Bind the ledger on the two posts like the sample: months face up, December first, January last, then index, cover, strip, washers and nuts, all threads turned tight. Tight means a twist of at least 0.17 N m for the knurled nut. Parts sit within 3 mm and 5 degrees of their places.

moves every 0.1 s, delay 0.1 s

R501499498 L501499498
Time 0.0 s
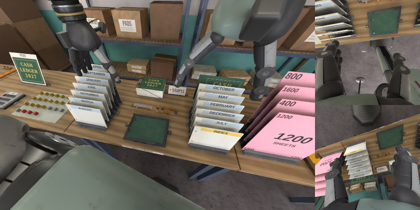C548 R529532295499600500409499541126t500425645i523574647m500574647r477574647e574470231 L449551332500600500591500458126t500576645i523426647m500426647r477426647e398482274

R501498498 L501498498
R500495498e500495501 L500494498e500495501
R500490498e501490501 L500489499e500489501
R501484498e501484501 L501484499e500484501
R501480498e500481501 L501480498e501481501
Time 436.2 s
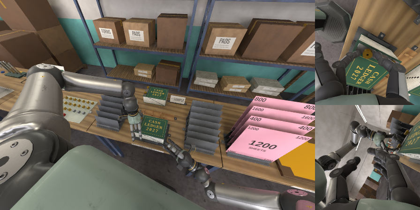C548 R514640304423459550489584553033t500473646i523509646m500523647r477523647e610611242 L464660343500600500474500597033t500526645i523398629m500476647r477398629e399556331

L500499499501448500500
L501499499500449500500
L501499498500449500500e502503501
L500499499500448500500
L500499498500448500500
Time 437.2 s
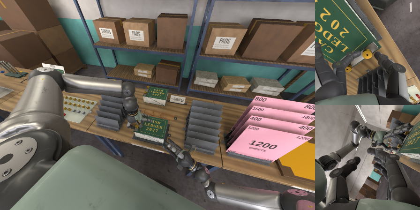C548 R514640304423459550489584553033t500473646i523509646m500523647r477523647e610611242 L464660343500600500418500443033t500526645i523398629m500476647r477397629e398558330

L500499499500498500500
hold
hold
L500499498501502500500t500499500m500502500
L500500498501503500500t500496500m500506500
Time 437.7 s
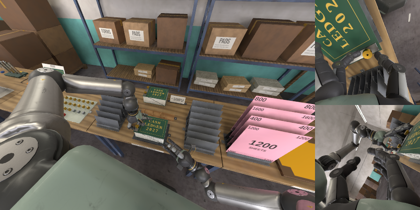C548 R514640304423459550489584553033t500473646i523509646m500523647r477523647e610611242 L464660343500600500424500435033t500526645i523398629m500476647r477397629e398559330

L500500498500503500500
L500499499500503500500t500496500m500506500
L500499499500504500500t500496500m500501499
L500499499500505500500t500496500m500500499
L500499498500510500500t500496500
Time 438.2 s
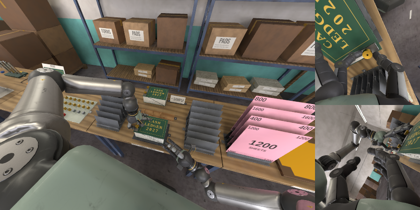C548 R514640304423459550489584553033t500473646i523509646m500523647r477523647e610611242 L464660343500600500420500439024t500522645i523398629m500480647r477397629e398559330

L500499498500518500500t500497499i500500501m500508498r500501501
L501499499500533500500t500488495i500502502m500524491r500505504
L501499499500546500500t500479490i500505505m500536482r500506505e505496503
L500499499500551500500t500478489i500506505m500536480r500506505
L500499499500554500500t500478490i500506505m500534482r500506505
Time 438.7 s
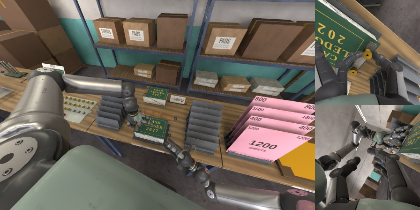C548 R514640304423459550489584553033t500473646i523509646m500523647r477523647e610611242 L464660343500600500401500484018t500519644i523399630m500483646r477401632e398558330

L500499498500554500500t500480491i500506505m500532484r500506505
L500499499500554500500t500481492i500506505m500531485r500507505e502495502
L500499499500553500500i500507505m500530485r500507504
L500499499501554501500t500482493m500529486r500505504
L500499498501554500500r500506504
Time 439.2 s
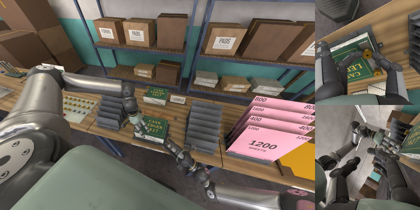C548 R514640304423459550489584553033t500473646i523509646m500523647r477523647e610611242 L464660343501600500433501574018t500518644i523408638m500483646r477410639e398556331

L500499498500553500500t500483493i500503502m500528487r500507504e502494502
L500499499500553500500i500504502r500503502
L500499499500553501500
L500499499500554500500t500483493m500526488r500501500
L500499499500553500500t500484493i500504502r500500499
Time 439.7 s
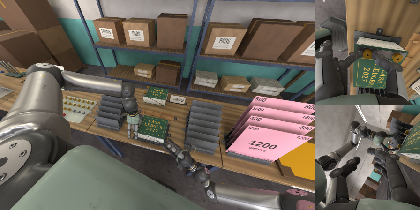C548 R514640304423459550489584553033t500473646i523509646m500523647r477523647e610611242 L464660343500600500527500596018t500519644i523415642m500483646r477415643e399555331

L500499499500554500500i500504502m500525488e502495502
L500499498500554500500i500504502r500503501
L500499498500554500500i500503501r500505502
L500499498500554500500t500483493i500503501r500506503e503495502
L500499498500554500500
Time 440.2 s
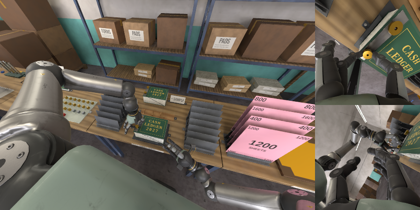C548 R514640304423459550489584553033t500473646i523509646m500523647r477523647e610611242 L464660343500600499596500529018t500519644i523419644m500483646r477419643e400553332

L500499498500554500500i500502501m500526488
L500499498500553500500
L500498498500551500500e503493502
L500498499500531500500
L500499499500512500500
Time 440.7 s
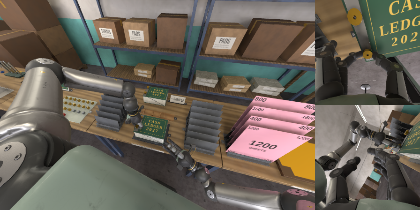C548 R514640304423459550489584553033t500473646i523509646m500523647r477523647e610611242 L464660343500600500577500436018t500519644i523422645m500483646r477422645e401551332

hold
hold
L500499498500518500500t500480491m500530485
L500499498500534500500t500476489m500535481
L500498499500526500500t500476488m500536480
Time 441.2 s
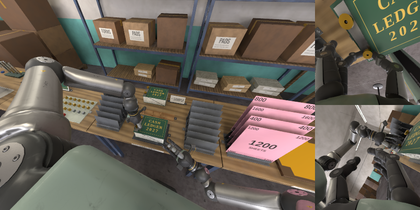C548 R514640304423459550489584553033t500473646i523509646m500523647r477523647e610611242 L464661343500600500562500422018t500519644i523422645m500483646r477422645e401550333

hold
hold
hold
L500499498500499500500t500487495m500520492
L500499498500498500500t500501500m500501500
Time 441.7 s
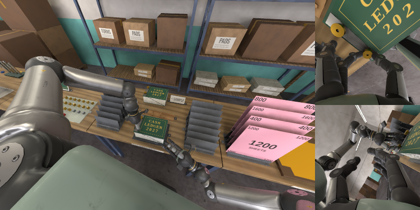C548 R514640304423459550489584553033t500473646i523509646m500523647r477523647e610611242 L464660343500600500543500410018t500519644i523422645m500483646r477422645e402550333

L500498499500497500500m500499500
L500499499500497500500t500501500
L500499499500496500500
L501499499500493500500t500501500m500500499
L501499499500484500500t500504500m500497500
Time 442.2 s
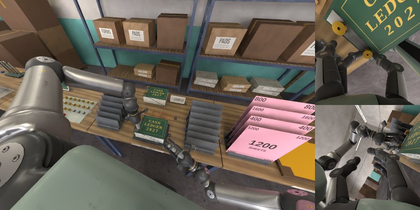C548 R514640304423459550489584553033t500473646i523509646m500523647r477523647e610611242 L464660343500600499549500413022t500521644i523422645m500481646r477422645e402550333

L500499498501475500500m500496500
L500499498501463500500m500497500e499502499
L500499499500453500500i500489494m500497500r500489494
L501499499500448500500i500486492r500486492
L500499499501447500500i500486492r500486492e499503501
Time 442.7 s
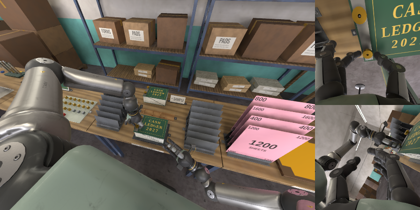C548 R514639304423459550489584553033t500473646i523509646m500523647r477523647e610611242 L464660343500600499592500461030t500525644i523418643m500477646r477418643e401551332

L500499499501447500500i500487491r500487491
L501499499500446500500t500501500i500489492r500489493
L501500498500448500500i500491493r500491493
L500499499501448500500i500494495r500494495e499502500
L500499499501447500500
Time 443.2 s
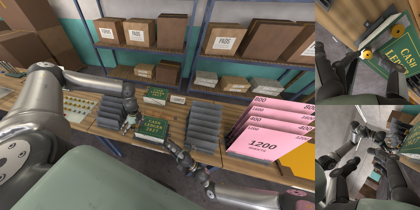C548 R514640304423459550489584553033t500473646i523509646m500523647r477523647e610611242 L464661343500600500583500556031t500525644i523400631m500476646r477400632e400554332

L500499499500447500500r500498498
L500499498500447500500i500499499e499503500
L500499499500450500500
L500499499500469500500
hold
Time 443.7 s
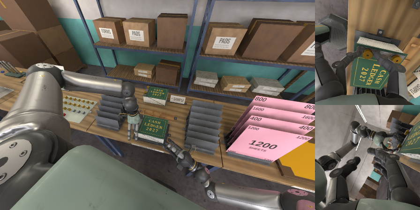C548 R514640304423459550489584553033t500473646i523509646m500523647r477523647e610611242 L464660343500600500504500600032t500526644i523398629m500476646r477398629e399555331

hold
hold
L501499498500501500500t500498500m500503500
L501499498500503500500t500496500m500504500
L501499499500503500500m500504500
L500499499500503500500t500496500m500504500
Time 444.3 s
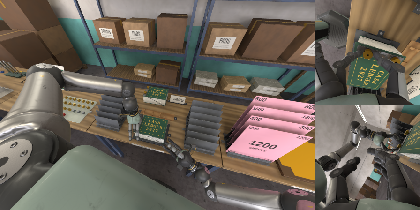C548 R514640304423459550489584553033t500473646i523509646m500523647r477523647e610611242 L464660343500600500503500600027t500524644i523398629m500479646r477398629e399555331

L500499499500503500500t500496500m500504500
L501499499501503500500t500496500m500504500
L501499499501503500500t500501500m500501500
L501499499500506500500t500492497i500502502m500514494r500502502
L501499499500519500500t500483493i500504504m500528487r500504503
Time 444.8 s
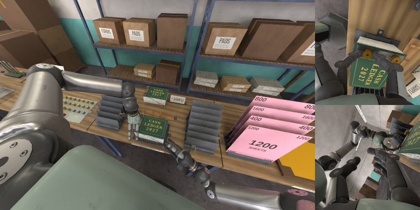C548 R514640304423459550489584553033t500473646i523509646m500523647r477523647e610611242 L464660343500600500509500600022t500521645i523398629m500481647r477398629e399555331

L500499499500530500500t500475488i500506505m500537479r500506505e503495502
L500499499500522500500t500476489i500506505r500506505
L501499499500508500500t500476489i500506505r500506505
Li500506505r500507505
Li500507505r500507504
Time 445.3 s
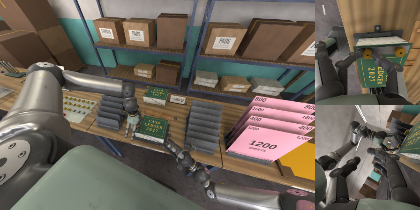C548 R514640304423459550489584553033t500473646i523509646m500523647r477523647e610611242 L464660343500600500539500592018t500519644i523404635m500484646r477405635e400554332

Lt500482493i500504503m500528487r500504503
L500498499500499500500t500494498i500499499m500510497r500498499
L500498499500498500500t500501500i500495496m500500501r500495497
L500499499501497500500m500499500
L500499499501497500500
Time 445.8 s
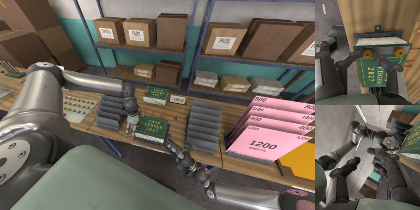C548 R514640304423459550489584553033t500473646i523509646m500523647r477523647e610611242 L464660343500600500537500593021t500520644i523407637m500482647r477407637e400554332

L500499498500497500500t500501500m500500499
L500499498500495500500t500503500m500499499
L501499499500482500500t500504500m500498499
L501499499500470500500
L500499499500477500500t500501500
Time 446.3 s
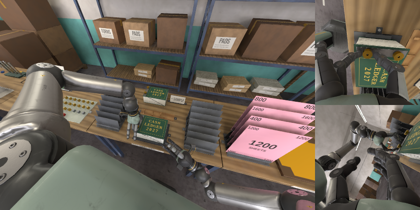C548 R514640304423459550489584553033t500473646i523509646m500523647r477523647e610611242 L464660343500600500518500598026t500523644i523405635m500480646r477406636e399555331

Li500497498m500498501r500497498
Lt500501500i500495496m500498501r500494496
Li500495496m500498501r500494495
Lt500500501i500495496m500501501r500495495
L501499498500501500500t500496500m500504500
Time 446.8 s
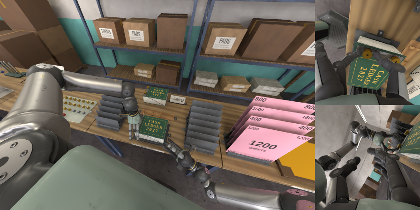C548 R514640304423459550489584553033t500473646i523509646m500523647r477523647e610611242 L464660343500600500504500600030t500525644i523400631m500477646r477400632e399555331

L500499498500503500500m500505500
L500500499500503500500t500495500m500506500
L500500499501503500500t500496500m500505500
L500499499501503500500t500496501m500501500
L500499499500503500500t500496499m500509497
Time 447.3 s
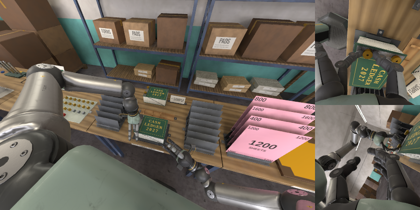C548 R514640304423459550489584553033t500473646i523509646m500523647r477523647e610611242 L464660343500600500509500600022t500521645i523398630m500482647r477398629e399555331

L500499499500503500500t500486494i500502502m500523489r500502502
L500500499500506500500t500478489i500505504m500536480r500504504
L500500499500519500500t500476488i500508507m500538478r500506505
L500499499500530500500t500476488i500507506r500506505
L500499498500523500500i500506505r500506505e503496502
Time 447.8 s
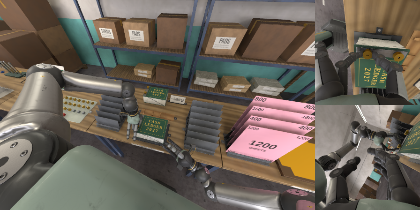C548 R514640304423459550489584553033t500473646i523509646m500523647r477523647e610611242 L464661343501600500530500596018t500519644i523404635m500483646r477402633e399555331

Li500506504r500507505
Lr500507504
Lr500507504
Li500504503r500507504
Li500505503r500506503
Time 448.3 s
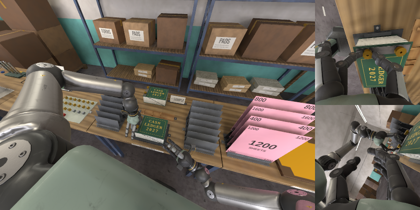C548 R514640304423459550489584553033t500473646i523509646m500523647r477523647e610611242 L464661343501600500542500591018t500519644i523411640m500483646r477412639e399554331

L500499499500511500500i500504502r500506503
L500499499500528500500i500501500r500505503
L500498498501530500500i500501500
L500498498501516500500i500503502r500503502
L500499499500505500500i500505502r500504502
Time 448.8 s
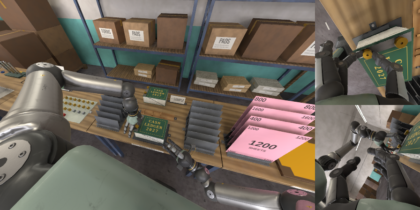C548 R514640304423459550489584553033t500473646i523509646m500523647r477523647e610611242 L464661343500600500568500573018t500519644i523415642m500483646r477419643e399554331

hold
hold
L500499498501518500500i500503501
L500499498500534500500
L500498498500526500500
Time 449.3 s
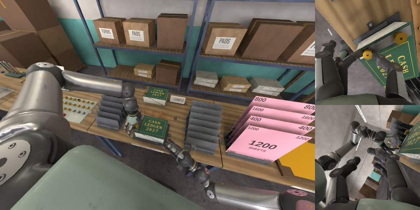C548 R514640304423459550489584553033t500473646i523509646m500523647r477523647e610611242 L464661343500600500581500559018t500519644i523421644m500483646r477422645e399554331

L500499498500510500500
hold
hold
L500498498500519500500e504495503
L500498498500534500500
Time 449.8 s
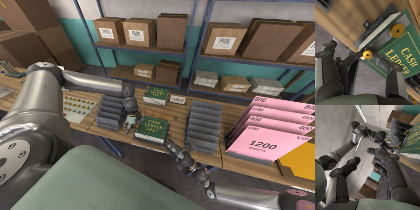C548 R514640304423459550489584553033t500473646i523509646m500523647r477523647e610611242 L464661343500600499591500542018t500519644i523422645m500483646r477422645e400554331

L501499499501526500500
hold
hold
hold
L500498498500519500500
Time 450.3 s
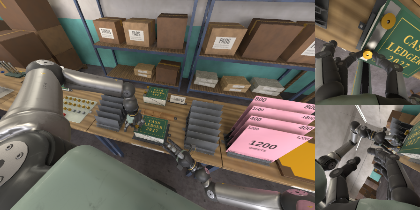C548 R514640304423459550489584553033t500473646i523509646m500523647r477523647e610611242 L464661343500600500599500514018t500519644i523422645m500483646r477422645e400552332

L500498498500535500500
L500499498500525500500
L500498498500510500500
L500498499500502500500
hold
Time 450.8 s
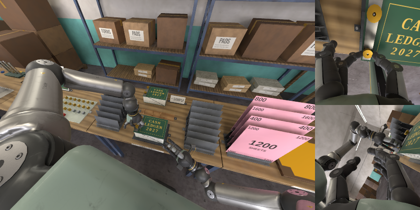C548 R514640304423459550489584553033t500473646i523509646m500523647r477523647e610611242 L463660343500600499598500480017t500519644i523422645m500484646r477422645e400552332

L501499501500501500500
L501499501500506500500
L501498501501509500500
L501498501501507499500
hold
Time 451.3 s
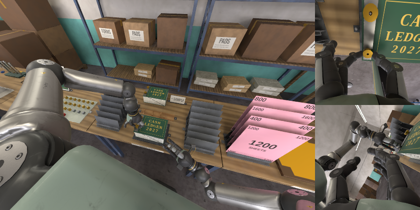C548 R514640304423459550489584553033t500473646i523509646m500523647r477523647e610611242 L463661343500600499596500471017t500519644i523422645m500484646r477422645e401552333

hold
L501498501501506500500
L502498501501511500500
L502499501500508500500e504497502
hold
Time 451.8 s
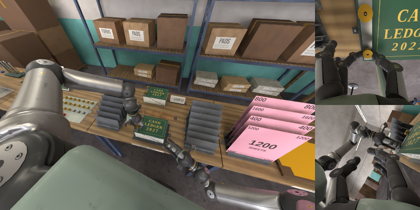C548 R514640304423459550489584553033t500473646i523509646m500523647r477523647e610611242 L464661343500600500592500461017t500519644i523422645m500484646r477422645e401552332

L501498500
hold
L501499500501502500500
L501499500501513500500
L501498500500522500500
L501498499500517500500
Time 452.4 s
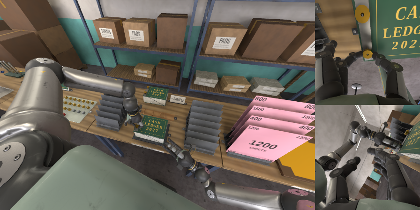C548 R514639304423459550489584553033t500473646i523509646m500523647r477523647e610611243 L464660343500600500588500453017t500519644i523422645m500484646r477422645e401551333

hold
hold
hold
L502499501500512499500
L502499501500523499500
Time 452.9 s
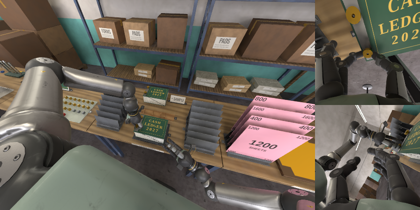C548 R514639304423459550489584553033t500473646i523509646m500523647r477523647e610611243 L464660343499600500580500441017t500519644i523422645m500484646r477422645e401551333

L502498501500517499500
L503498501
L504498501501501500500
Le505495503
hold
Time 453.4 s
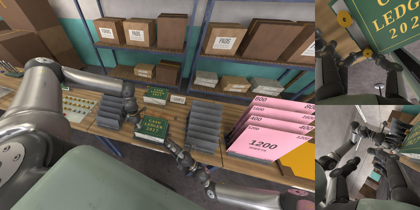C548 R514639305423459550489584553033t500473646i523509646m500523647r477523647e610611243 L463660343499600499566500424016t500518644i523422645m500484646r477422645e401550333

hold
L504498501500499499500t500482492m500528486
L504498501500498499500t500494498m500510497
L503498501501497499500t500501500m500500501
L503498500501497499500m500499500
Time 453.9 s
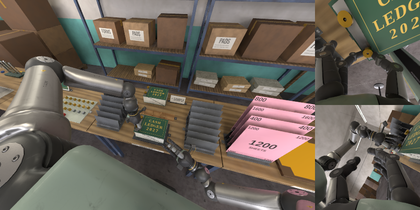C548 R514640305423459550489584553033t500473646i523509646m500523647r477523647e610611243 L463661343499600499567500425017t500519644i523422645m500484646r477422645e402550333

L503499500500495500500t500501500
L502499500500492500500m500501499
L501499499500484500500t500503500m500499499
L500499498500475500500t500504500m500498499
L500499498500465500500t500504500
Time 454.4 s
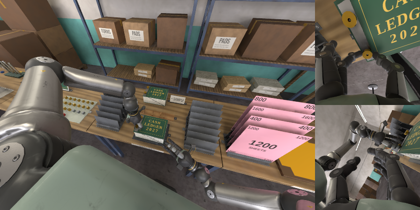C548 R514640304423459550489584553033t500473646i523509646m500523647r477523647e610611242 L464660343500600500577500436023t500521644i523422645m500480647r477422645e401550333

L500499499501457500500t500501499
L500499499501453500500t500501500i500489494m500498500r500489494
L500499498500453500500i500483491m500498500r500483491e499502501
L501499498500452500500t500501501i500485492m500498501r500483490
L501499499500456500500t500501501i500487491r500487491
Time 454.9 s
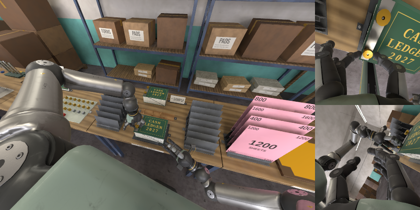C548 R514640304423459550489584553033t500473646i523509646m500523647r477523647e610611242 L464660343500600500600500510029t500524644i523414641m500478646r477414641e400552332

L500500499500473500500t500501501i500492493
L500499499500490500500i500492493r500491492
hold
hold
L500499499501502500500t500498500m500503500r500495496
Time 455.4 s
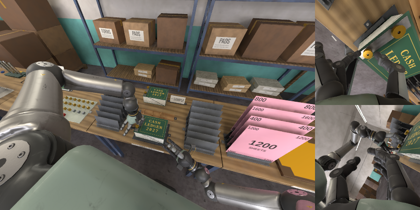C548 R514640304423459550489584553033t500473646i523509646m500523647r477523647e610611242 L464660343500600499587500550031t500525645i523399630m500476647r477402633e400554332

L500499499501503500500t500495500m500506500
L500499499500503500500t500495500
L500499499500503500500t500495500m500506500
L501499499500503500500t500495500m500506500
L501499499500503500500t500496499m500507498
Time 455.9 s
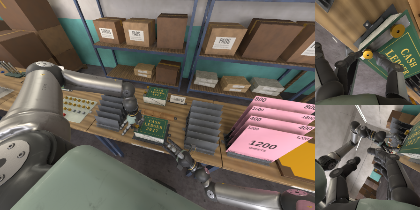C548 R514640304423459550489584553033t500473646i523509646m500523647r477523647e610611242 L464660344500600500589500546023t500522645i523398629m500481647r477398629e400554332

L500499499500503500500t500486495i500503503m500522490r500503502
L500499499500506500500t500478489i500506505m500535480r500506505
L500499499500519500500t500475487m500538477r500506505
L501499500500530500500t500474488i500506505m500538478r500506505e504496503
L501499500500523500500i500506505r500506505
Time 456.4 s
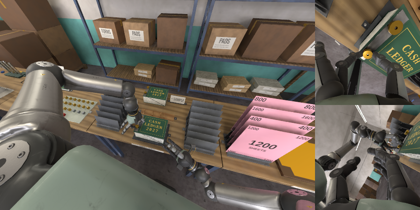C548 R514640304423459550489584553033t500473646i523509646m500523647r477523647e610611242 L464661343500600499595500532018t500520644i523402633m500484646r477402633e400554332

L500499499500509500500i500507505r500507505
Li500507505r500507505
Li500506504
L500499498501501500500i500506504r500505503
L500498498501506500500
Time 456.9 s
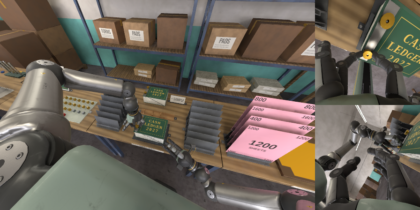C548 R514640304423459550489584553033t500473646i523509646m500523647r477523647e610611242 L464661344500600499599500511017t500519644i523411640m500484646r477411640e400552332

L500498498500510500500
L501499499500508500500r500503501
hold
Lr500503502
Lr500505502
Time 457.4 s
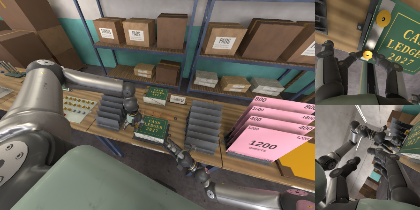C548 R514640304423459550489584553033t500473646i523509646m500523647r477523647e610611242 L464661344500600500600500501017t500519644i523415643m500484646r477417643e401552332

L500499499500501500500
L500499499500506500500r500502501
L500499499500511500500r500502501
L500499498500509500500
hold
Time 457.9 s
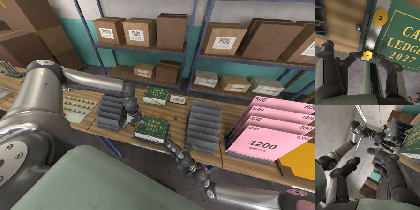C548 R514640304423459550489584553033t500473646i523509646m500523647r477523647e610611242 L464661344500600500600500492018t500519644i523415643m500484646r477421645e401552332

hold
Lt500481492m500530485
Lt500493498m500511497
Lt500501500m500500501
Lm500499500
L501499499
Lt500500499m500500499
Lt500502499m500498499
L500499499t500507500i500494496m500494499r500492496
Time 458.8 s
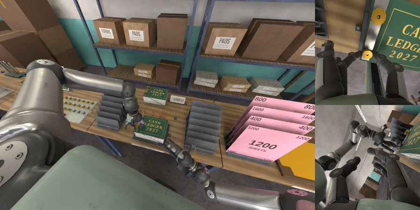C548 R514640304423459550489584553033t500473646i523509646m500523647r477523647e610611242 L464660344500600500600500491023t500521645i523415643m500481647r477422645e401552332

Lt500508500i500490494m500493499r500486492
Lt500505501i500487491m500495500r500483489
Lt500501500i500488491m500498500r500485489
Lr500489492
Lt500499500r500492494
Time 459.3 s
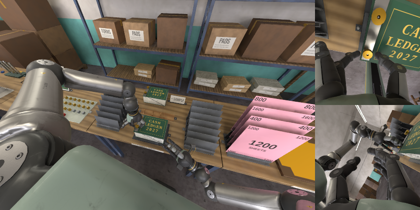C548 R514640304423459550489584553033t500473646i523509646m500523647r477523647e610611242 L464660344500600500600500491035t500528645i523402633m500475646r477405634e401552332

Li500497497r500495496
L500497499r500497498
L500493499i500498498
L501489501500498500500i500496496
L503488508500494500500i500497497
